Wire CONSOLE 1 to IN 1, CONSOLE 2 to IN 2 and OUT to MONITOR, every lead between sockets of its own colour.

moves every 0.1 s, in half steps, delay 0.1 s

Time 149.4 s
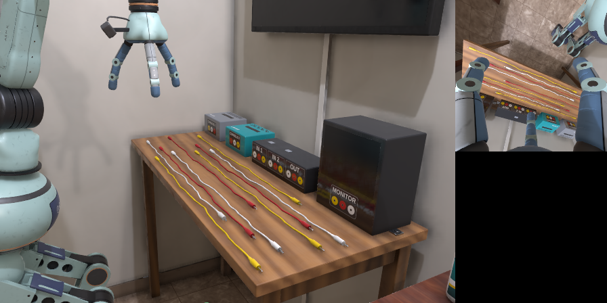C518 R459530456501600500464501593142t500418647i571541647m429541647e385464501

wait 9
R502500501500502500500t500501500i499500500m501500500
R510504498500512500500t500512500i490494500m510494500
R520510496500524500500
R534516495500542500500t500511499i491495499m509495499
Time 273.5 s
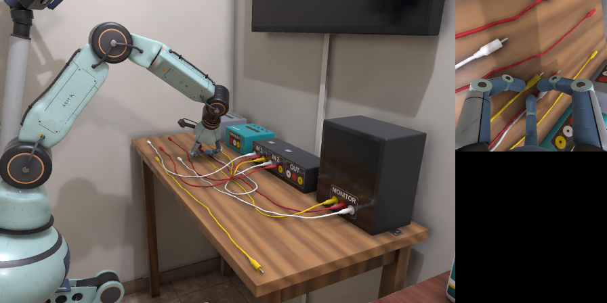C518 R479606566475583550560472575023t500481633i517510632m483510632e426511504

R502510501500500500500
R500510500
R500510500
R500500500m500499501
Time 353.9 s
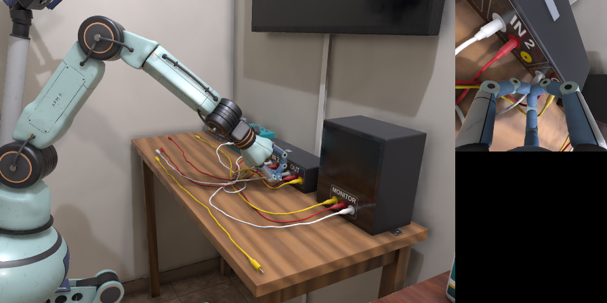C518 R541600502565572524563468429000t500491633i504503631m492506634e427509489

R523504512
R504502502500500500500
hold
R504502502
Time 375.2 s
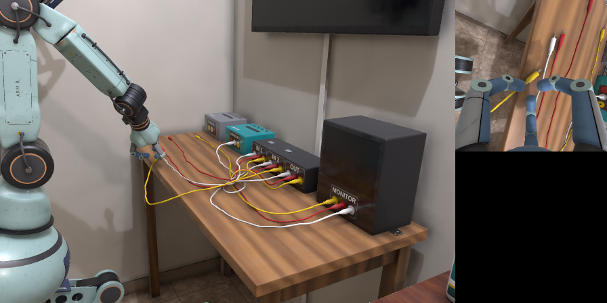C518 R441602548512583554594472521023t500481632i517509633m483510633e379491481

R499502502
R500506504500502500500
R502508505
R504508506
R501508507500502500500
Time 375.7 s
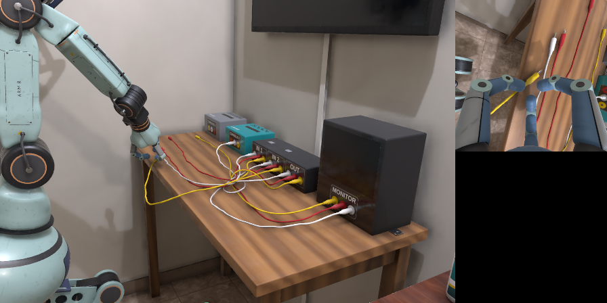C518 R441603549513583554594472520023t500481632i517509633m483510633e380491482

R501508507
R500510504
R501510503
R501510503
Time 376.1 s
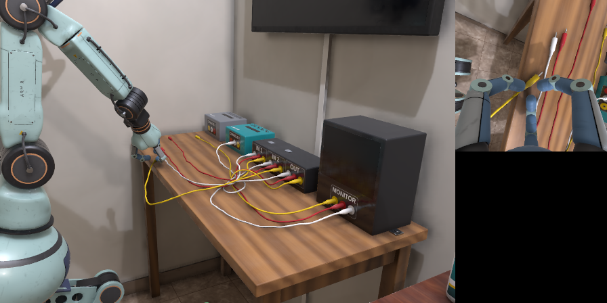C518 R442605550513583554594472520023t500481632i517509633m483510633e382491483

R501510503
R500512500
R500512500
R500510500
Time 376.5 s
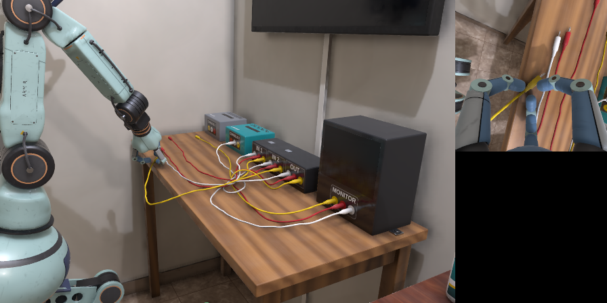C518 R442607550513583554594472520023t500481632i517509633m483510633e385491484

R500510500
R500500500
hold
Rm499499501
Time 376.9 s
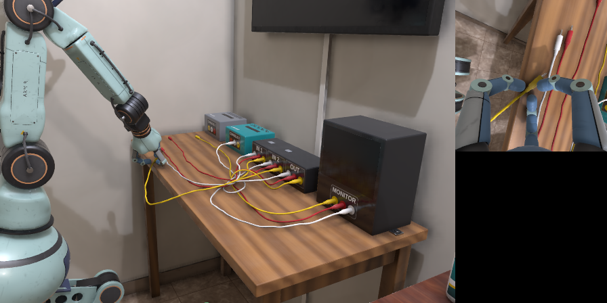C518 R442608550513583554594472520022t500481632i517509633m484510632e385491485

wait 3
Rt500505500i495498500m504497500
R500502500
R500504500i495497500m504497500
R500506500t500504500i495497500m504497500
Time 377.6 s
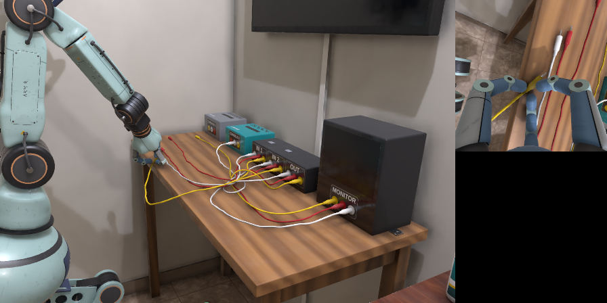C518 R442608550513583554594472520016t500484632i514508633m486508633e385491485

Rt500504500i495497500m504497500
R499506502t500504500i500500499m503497500
R499508502t500499500m504497500
R500508500m504497500
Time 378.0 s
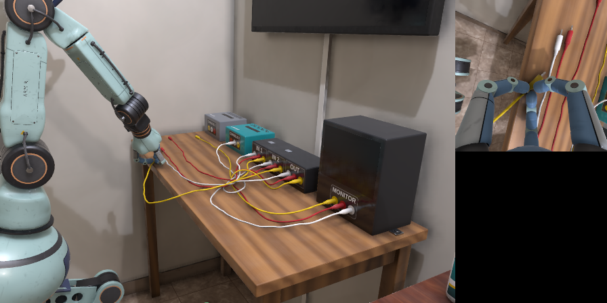C518 R442608550513583554594472520008t500488633i512507633m491506633e386492485

R500508500m501498500
Rt500503499i496498498m502497497
Rt500504499i495498498m502497497
R499506502
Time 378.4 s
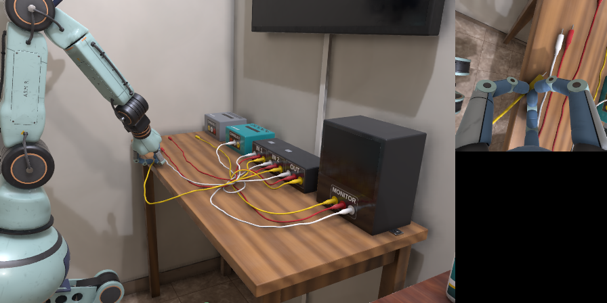C518 R442609550513583554594472520007t500488632i513507632m494506632e386492485

Rm502496497
Rt500504498i496498498m503495496
R501504503i495497499m504495496
R501488503t500505498i496498499m505494495
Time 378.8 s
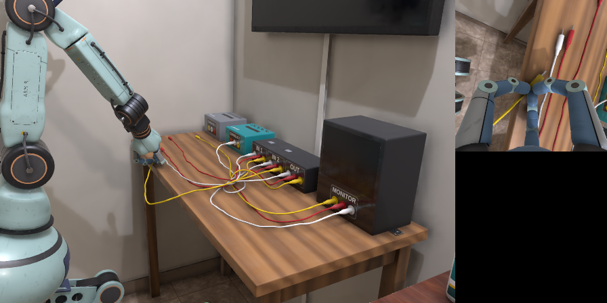C518 R442609550513583554594472520004t500489632i509505630m494506632e386492485

R500468500500500500500t500505497i496498498m505494494
R499440493500502500500t500506497i495498498m507493494
R505420491502504501500t500507496i495497497m508493493
R533428501507520508500i494497497m509492492
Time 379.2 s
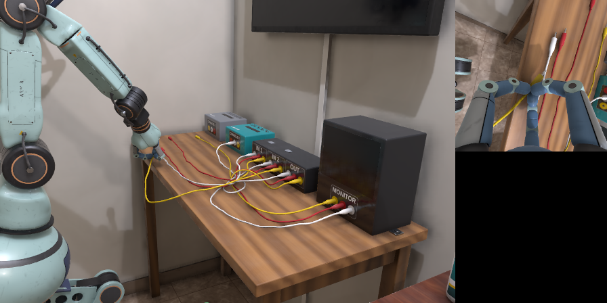C518 R442602549514583554594472519002t500490632i507504629m494506633e380491481

R564450515512538515500t500508495i494497496m510491491
R583474526515546519500t500508495i493497496m511491491
R586492530517548520500t500509494i492497495m512490489
R587500532517550520500t500510494i492496495
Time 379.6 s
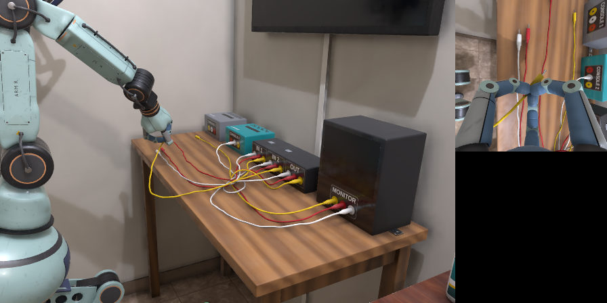C518 R453590552519580556598481495001t500491632i507503629m494507633e379491482

R585502532518550518500t500510493i491496494m513489488
R587502532518550518500t500511493i490495493m514489487
R587500532518552518500t500511492i489495492m515488486
R587500532518552518500t500512491m515488485
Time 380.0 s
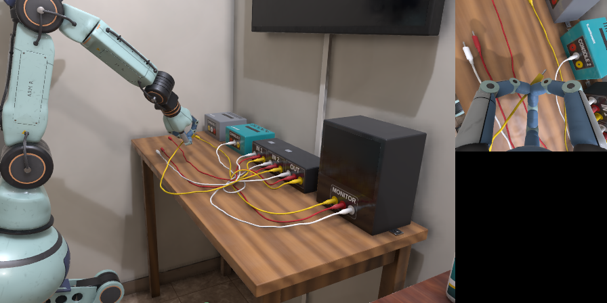C518 R472590558528577558591499458001t500491633i506503629m494507633e392493489

R585504532516550517500t500513491i488494491m516487484
R579516531512542515500
R567526527510532512500t500514490i487493490m517486483
R550536521506518505500t500514489i486493488m518486481
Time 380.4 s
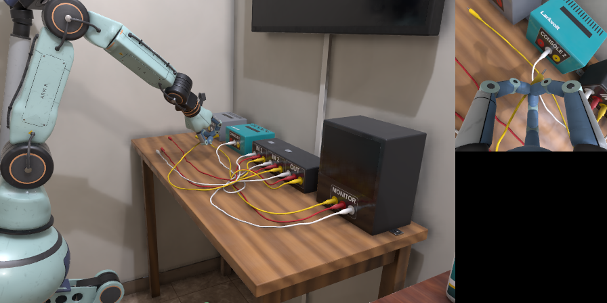C518 R490592565537575555570516431000t500492633i506503630m494507634e404497495

R532538516
R523532512501502498500t500515488i485492487m519485479
R516522508t500514489i486493488m518486481
R509512505
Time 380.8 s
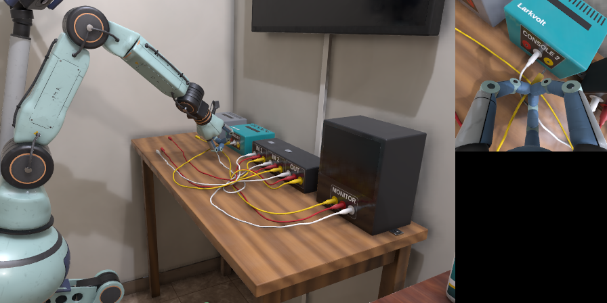C518 R499599568540574554564520425000t500492633i506503630m495507634e413502500

R505504503
hold
R500500500
hold
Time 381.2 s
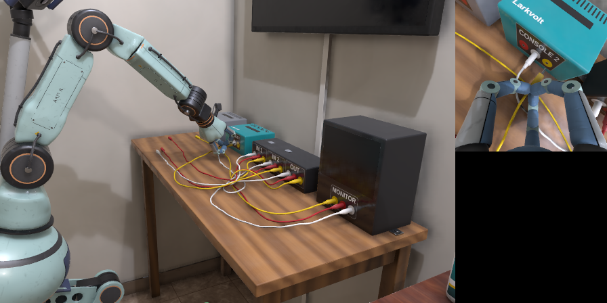C518 R501601569540574554564520425000t500492633i506503630m495507634e414503501

hold
hold
R501500503501500503500
R502500505499500506500
R504500506495500509500
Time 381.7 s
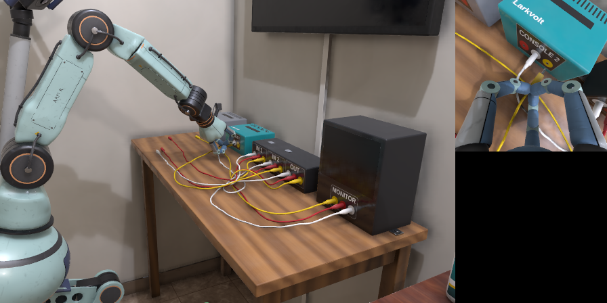C518 R501601569539575554563521425000t500492633i506503630m495507634e415503502

R505500507495500511500
R507500508495502511500
R508500506495502509500
R508500506496500507500
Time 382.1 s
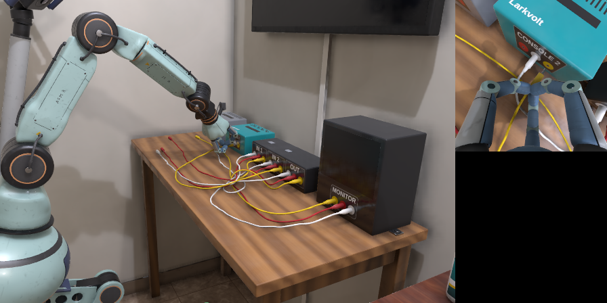C518 R502601571534579551561523424000t500492633i506503630m495508634e417505503

R506500505497500505500
R507500504
R509500505
R509500505
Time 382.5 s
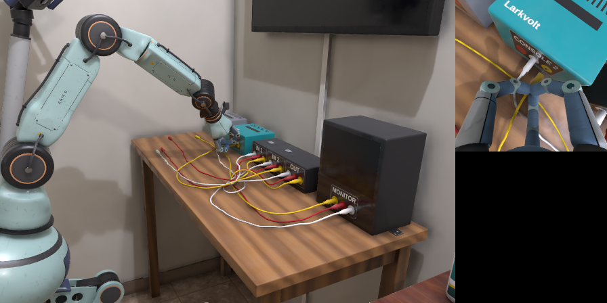C518 R503601572531581549560523424000t500492633i506503630m495508634e419506504

R509500505
R509498505t500516487i484491486m519484478
R498500499t500517486i482490484m521483476
hold
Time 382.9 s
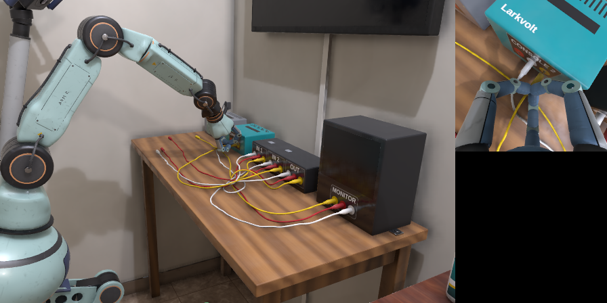C518 R504601572531581549560523424000t500492633i506503630m495508634e420507505

Rm521483475
R500498500t500517486i481490483
hold
hold
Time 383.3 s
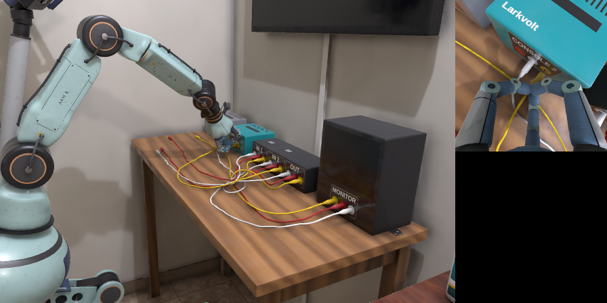C518 R504601572531581549560523424000t500492633i507503630m496508634e419507504

Rt500515489i484492487m518484479
R502498501501500494500t500515488
R504498502504500484500i483491486m519483478
R504500502507500477500t500516487i482491484m520483476
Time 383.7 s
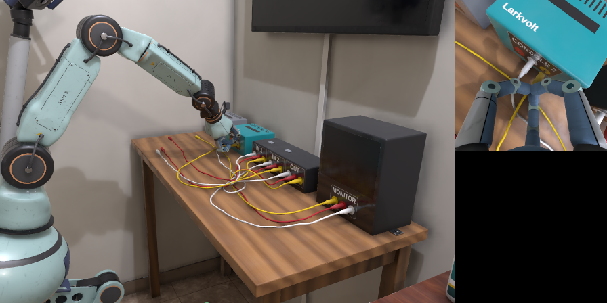C518 R504601572534580550561522424000t500492633i507503630m496508635e419506504

R505500503508500475500t500518485i480489481m522482473
R508500502505500480500t500520483i478488478m524481469
R513500502t500521482i477488477m525480467
R515500505500500496500
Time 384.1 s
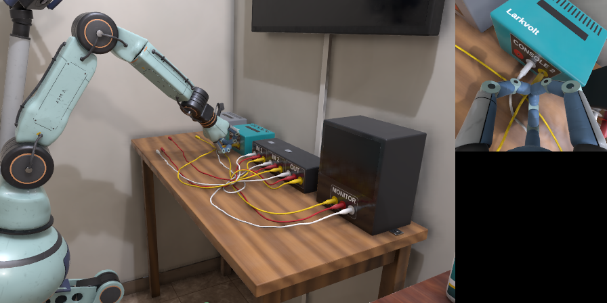C518 R505601572545572553564516425000t500492632i507503630m496508635e417505503

R519500507
R520500510
R521500508m525480466
R522500509
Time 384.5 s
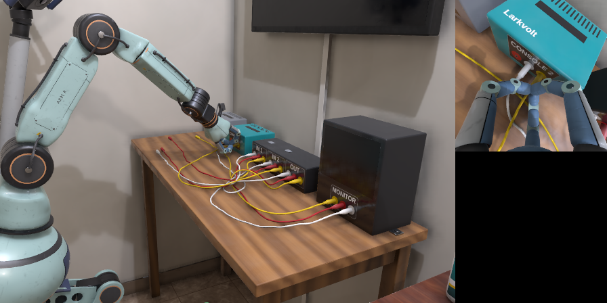C518 R506601573545572553564515425000t500492632i506503630m495508635e417506504

R504502502500500500500m526480466
R503500499
Ri477487476
hold
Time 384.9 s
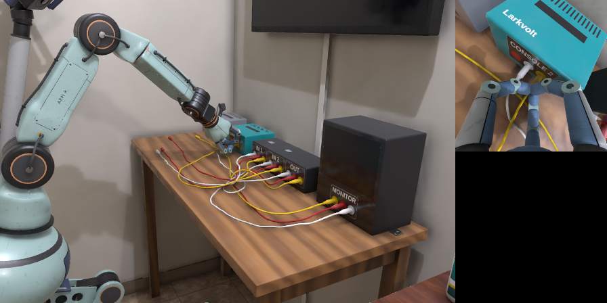C518 R506601573545572553564515425000t500492632i506503631m495508635e418506504

hold
hold
R500500500
hold
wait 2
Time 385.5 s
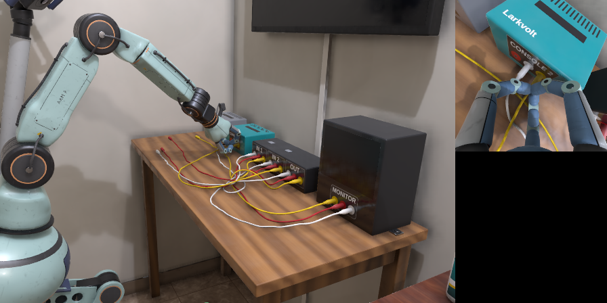C518 R506601573545572553564515425000t500493633i506503631m495508636e417506504

hold
Rt500519483i479488478m525482469
R502498501t500509491i489494489m514488482
R503496499501500498500t500495498i503502499m497498494
Rt500489500i510506502m489503497
Ri510507503m488503498
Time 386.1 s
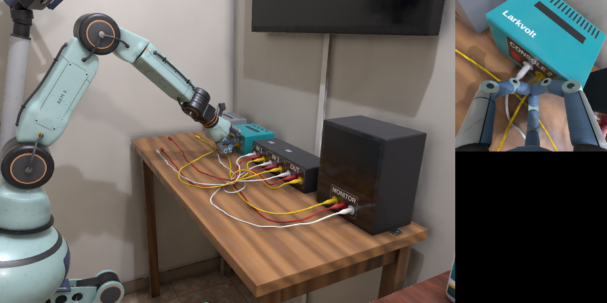C518 R507601573546571553564515425002t500490631i507503629m494508633e417506504

Rm488503500
Rm495500501
Rt500499500
R498500499m501499500
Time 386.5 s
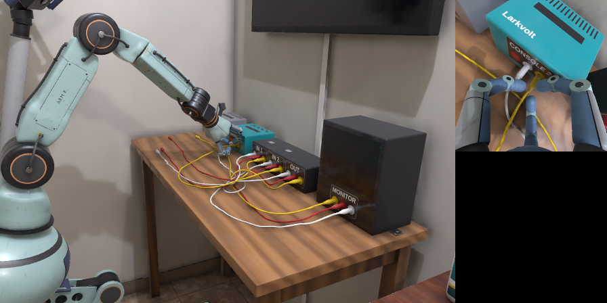C518 R506600573546571553564515425022t500482632i515509632m482510632e417505504

R493500496m501500500
R487498495m501500500
R481494493
R477484488
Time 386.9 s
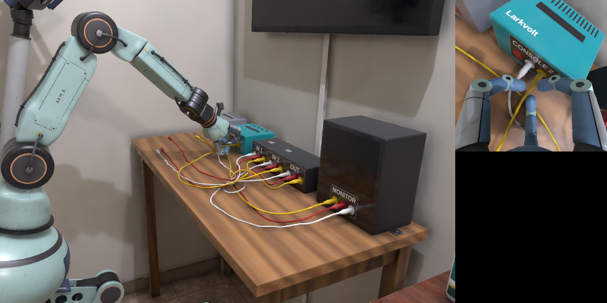C518 R505600572546571553564515425022t500481632i516509633m483510632e416505503

R473468486
R466456492500494500500
R455456504497482496500
R445466519496466491500
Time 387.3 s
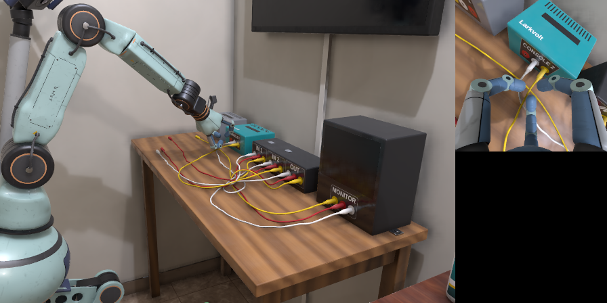C518 R498593570545571555567515427022t500481632i516509633m483510632e410500500

R444484535493454487500
R448500545492448485500
R450504551492444485500
R450504551492444485500
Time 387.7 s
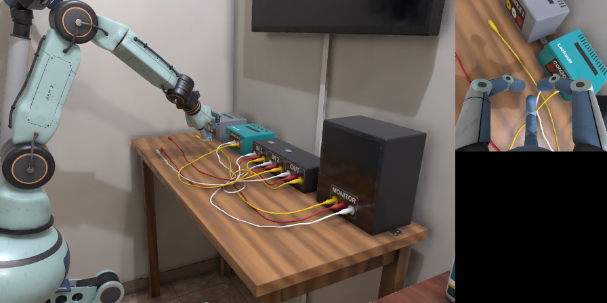C518 R486590579531570564589503454022t500481632i516509633m483510632e406498498

R451506549492446485500
R449506548494446486500
R449504548494446486500
R449504548492446485500
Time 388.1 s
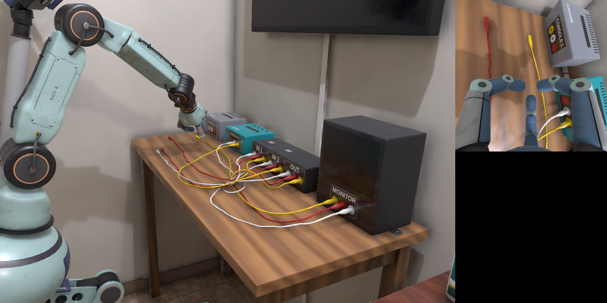C518 R474591589513572569599490492022t500481632i516509633m483510632e408500501

R448506550492444485500
R449506548493446487500
R449506548494446486500
R449506548492446485500
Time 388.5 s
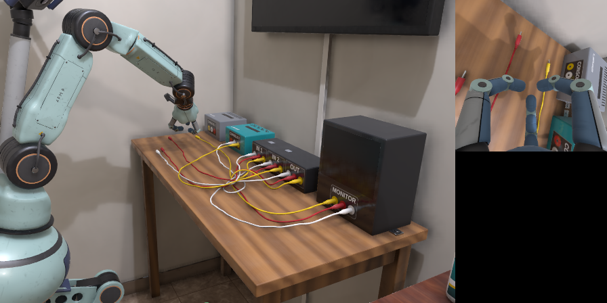C518 R462592600493576565592479533022t500481632i516509633m483510632e411503506

R447504547492446485500
R451512545494448486500
R456526538495456488500
R468536529496468491500
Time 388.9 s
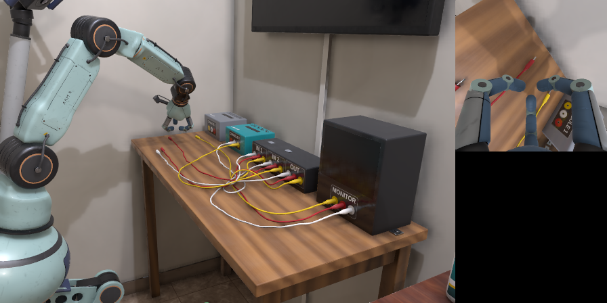C518 R451595609479581555569473567022t500481632i516509633m483510632e414507514

R483538516497482496500
R495530506
R500514500500498500500
hold
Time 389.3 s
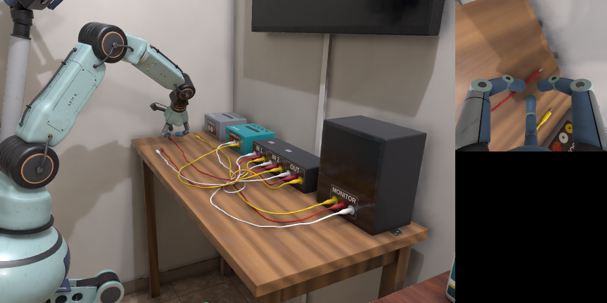C518 R448602613475582551560472575022t500481632i516509633m483510632e416511520

hold
R500500500
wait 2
R499502502
R498504504500502500500
R496506507
R496508507
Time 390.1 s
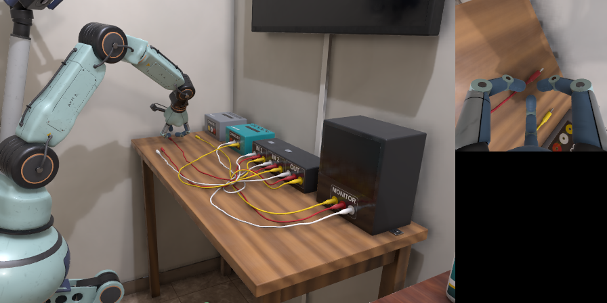C518 R447602613475583551560472575022t500481632i516509633m483510632e416512520

R498508508
R498508508498502499500
R495508509
R496508507
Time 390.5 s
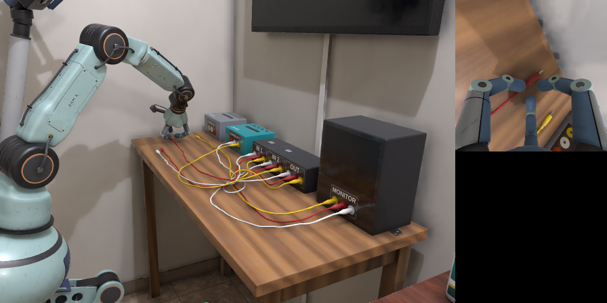C518 R447604614476583550561473575022t500481632i516509633m483510632e416512521

R497508505501500498500
R498508504
R498510504
R499512502
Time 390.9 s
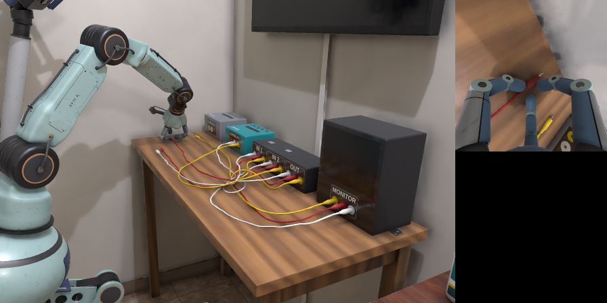C518 R446605616476583551561472574022t500481632i516509633m483510632e416513522

R500512500
R500510500
R500510500
R500500500
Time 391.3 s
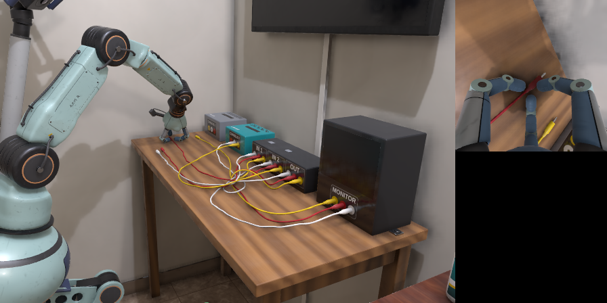C518 R446608616477583551561472574022t500481632i516509633m483510632e417514523

hold
hold
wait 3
R500502500t500504500i496498500m504497500
R500504500
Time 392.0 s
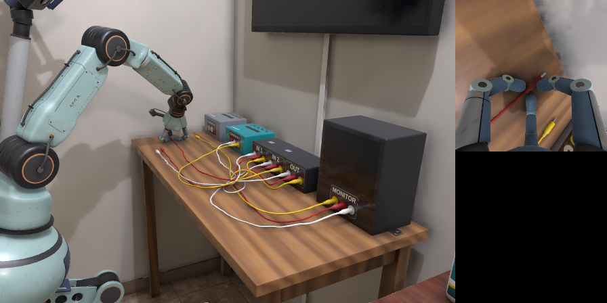C518 R446608616477583551561472574022t500481632i516509633m483510632e417514523

Rt500504500i496497500m504497500
R502506501t500504500i496497500m504497500
Ri496497500m504497500
R499508502t500504501i495498500m504497500
